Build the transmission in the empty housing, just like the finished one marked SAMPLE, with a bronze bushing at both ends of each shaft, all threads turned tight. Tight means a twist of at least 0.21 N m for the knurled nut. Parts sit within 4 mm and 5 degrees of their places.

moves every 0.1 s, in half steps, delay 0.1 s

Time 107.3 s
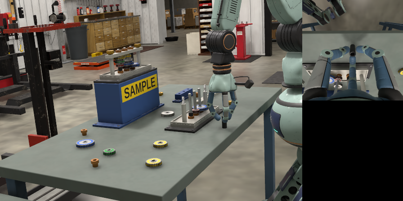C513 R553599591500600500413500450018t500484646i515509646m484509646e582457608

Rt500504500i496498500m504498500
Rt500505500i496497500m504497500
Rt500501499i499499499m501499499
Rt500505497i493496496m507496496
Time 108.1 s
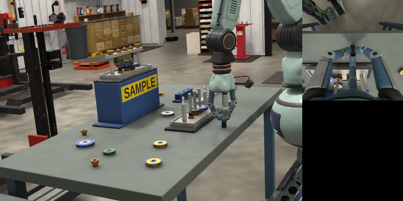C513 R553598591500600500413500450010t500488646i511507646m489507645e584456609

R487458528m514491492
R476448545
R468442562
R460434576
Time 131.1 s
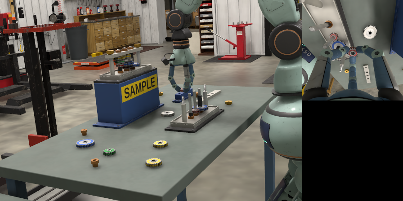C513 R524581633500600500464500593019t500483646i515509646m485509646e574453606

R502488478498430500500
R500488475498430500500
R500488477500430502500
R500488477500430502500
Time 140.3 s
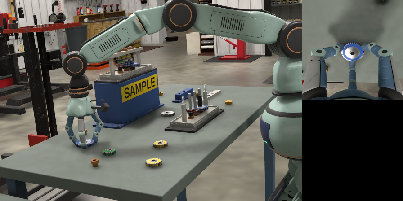C513 R438605573500600500417500444049t500467646i528517646m472516646e519513584

R504482501i481488492
R516468510
R534460521
R558456533
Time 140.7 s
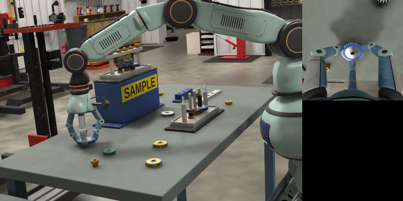C513 R440600575500600500417500444049t500467646i528517646m472516646e522504585

R576458542
R590460550500500500500
R599460556
R601460557
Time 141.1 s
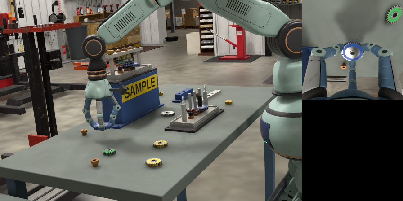C513 R458592584499600500418499443049t500467646i528517646m472516646e534482591

R601462557
R599464556
R601462559
R601464559
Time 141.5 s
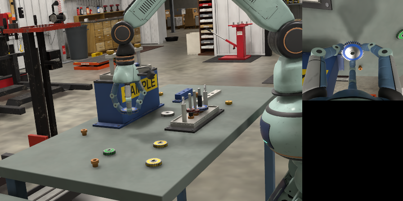C513 R480584597499600500418499443049t500467646i528517646m472516646e551466597

R601466557i481487493
R601466557
R599466556
R597470556
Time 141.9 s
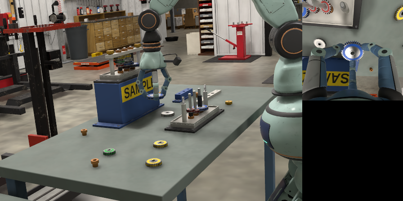C513 R503577609499600500418499443049t500467646i529516646m473516646e569455600

R588474551
R572480543
R556484533
R538490522
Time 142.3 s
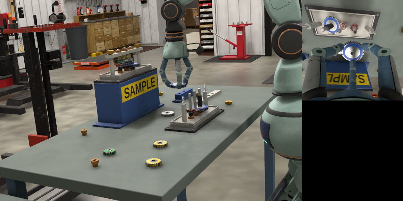C513 R521572619499600499418499443049t500467646i529516646m473516646e582450600

R521494514
R509496506
R501498502
hold
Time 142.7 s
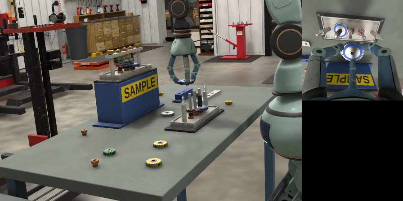C513 R525571621500600500418500443049t500467646i529516646m473516646e584449599

hold
hold
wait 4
R509500498
R517504496
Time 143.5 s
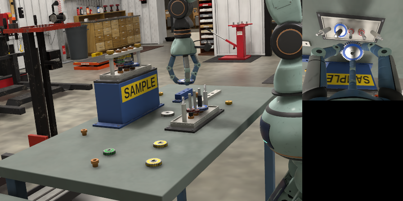C513 R525571621500600500418500443049t500467646i529516646m473516646e584449599

R526510494
R531516493
R524518494i480487491
R511516497
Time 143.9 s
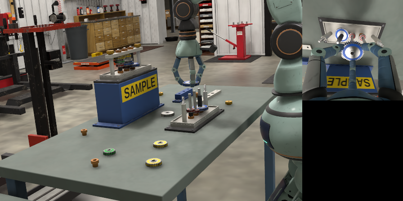C513 R531574620500600500418500443049t500467646i529516646m473516646e586448599

R504516499
R502516500
R500514500
R498512500
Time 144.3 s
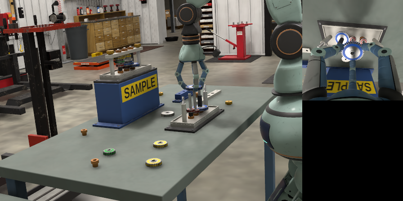C513 R532578620500600500418500443049t500467646i529516646m473516646e584449600

R500506500
hold
hold
hold
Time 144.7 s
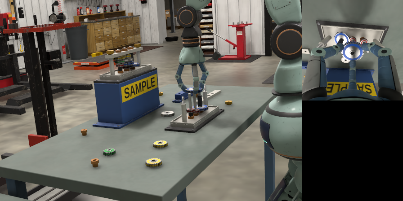C513 R532579620500600500418500443049t500467646i529516646m473516646e583449600

R500508500
R500518500
R500532500
R502544499
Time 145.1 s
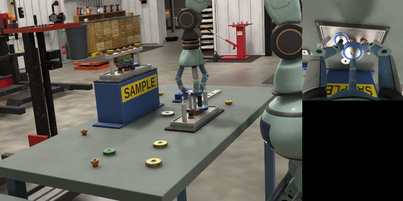C513 R532583620500600500418500443049t500467646i529516646m473516646e579451601

R502552499
R500550500502500500500
R500538500
R500522500
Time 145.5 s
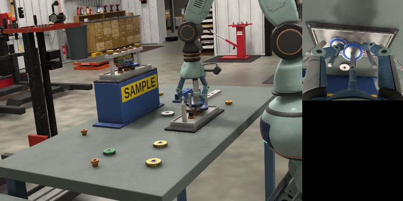C513 R532593620500600500418500443049t500467646i529516646m473516646e570455604

R502510500
hold
hold
R500500500t500512496i485490494m515492495
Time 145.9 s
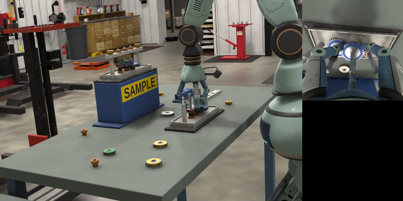C513 R532595620500600500418500443049t500467646i529516646m473516646e569455605

R500498500t500504499i495497499m505497499
R500492500t500499500i501500500m499500500
R500480500t500497500i503501500m498501500
R500460500t500495500i504502500m496502500
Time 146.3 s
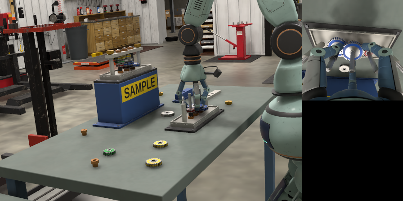C513 R532593620500600500418500443052t500465646i530517647m471516646e571454604

R500440500t500494500i505503500m494504500
R500426500
R499424498i502502500
R486440488
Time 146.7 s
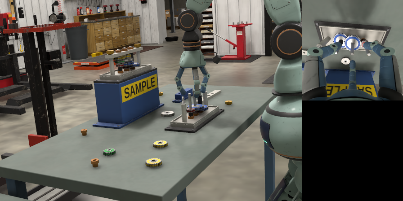C513 R532578619500600501417500444064t500460646i535519646m466520647e584449599

R473458475
R454476455
R437490439498502500500
R423500422
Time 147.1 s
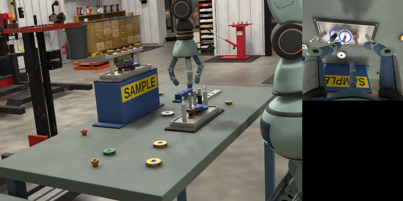C513 R523571610500600501417501444065t500460646i535520646m465520647e584449598

R415508414498502500500
R413514412498504501500
R411518411
R411522411498502501500
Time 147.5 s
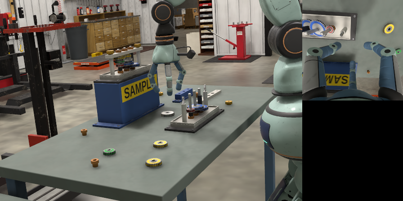C513 R504574592500600501416501446065t500460646i535520646m465520647e569454594

R411526411498504500500
R413528414500504502500
R413532414
R415534414498502501500
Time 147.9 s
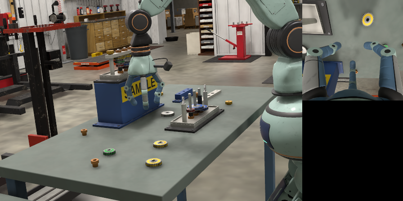C513 R485579573501600501415501448065t500460646i535520646m465520647e552465587

R415540414498504501500
R419544420
R428544428
R443542442498502501500
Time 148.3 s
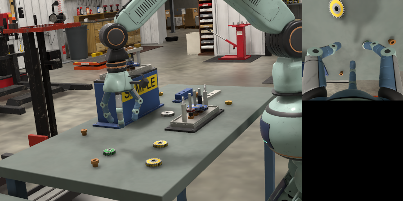C513 R467588556501600501414501449065t500460646i535520646m465520647e537480577

R457540458
R472534474
R485524488
R495512495
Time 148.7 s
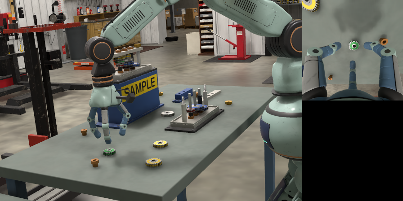C513 R460594550501600500413501450065t500460646i535520646m465520647e532490573

R500504500500500502500
hold
hold
R500500500
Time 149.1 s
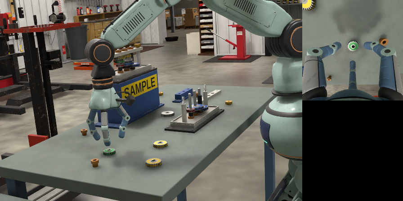C513 R460595550500600500413500450065t500460646i535520646m465520647e532490573

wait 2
R498514500t500504500i496498500m504497500
R498528500
R498530500t500504500i496498500m504497500
R498526500t500504500i496498500m504498500
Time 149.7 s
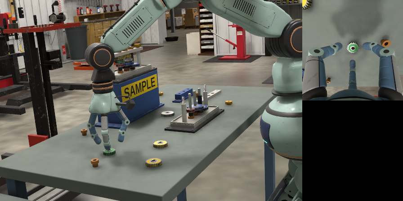C513 R460599549500600500413500450057t500463646i531518647m469518647e530492573

R498522500t500504500i496498500m504498500
R498518500t500504500i496498500m504498500
R500516500t500504500i496498500m504498500
R500512500t500504500i496498500m504498500
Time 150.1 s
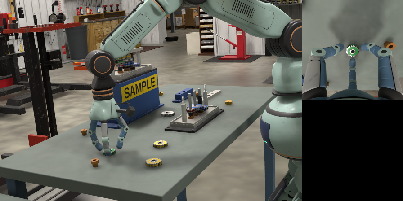C513 R460604549500600500413500450047t500468646i527516646m473515646e529495572

R500508500t500504500i496498500m504498500
R500504500t500504500i496497500m504498500
R500502500t500504500i496497500m504498500
Rt500504500i496497500m504498500
